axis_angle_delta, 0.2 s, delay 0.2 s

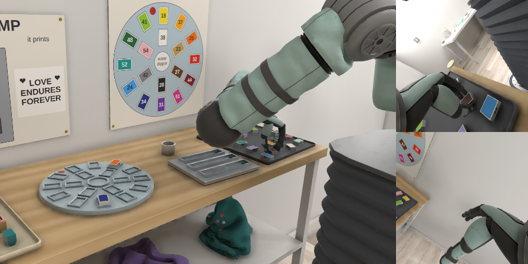R 506 -269 1109, 0 0 -100, 100 0 0, 81, tips 13 -10 103, 18 89 104, 3 90 105. L 407 44 821, 0 -5 -100, 13 99 -5, 21, tips 13 -22 105, 17 -57 106, 3 -56 105. Base. Camera -345 805 1199, 79 -53 -31, -55 -84 5

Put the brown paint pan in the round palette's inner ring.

right position: 0.0 0.0 0.0
left position: 0.0 0.0 -0.1; rotation: 0.19 -0.97 0.13 0.1; gripper: 0.1; thumb: 0.0 -0.8 -0.2; index: 0.0 0.7 -0.1; middle: 0.0 0.4 -0.1
base: 0.0 0.0 0.0
